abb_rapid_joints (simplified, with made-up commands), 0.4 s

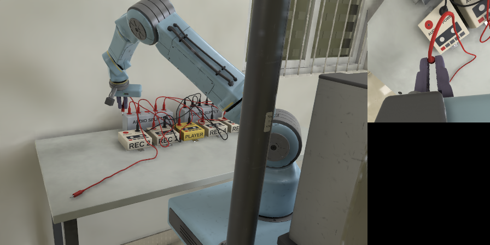R joints -42 49 -39 85 9 45 21, 673 160 179, 33 -18 -93, -48 -88 0, 10. Torso joints 521. Base. Camera -409 529 519, 81 -48 -33, -50 -87 5
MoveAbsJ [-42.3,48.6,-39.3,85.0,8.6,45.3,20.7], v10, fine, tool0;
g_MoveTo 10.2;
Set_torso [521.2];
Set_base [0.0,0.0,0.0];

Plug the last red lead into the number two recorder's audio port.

MoveAbsJ [-36.3,52.5,-32.3,90.2,15.5,12.3,17.5], v200, fine, tool0;
g_MoveTo 0.5;
Set_base [-0.1,-0.2,0.0];
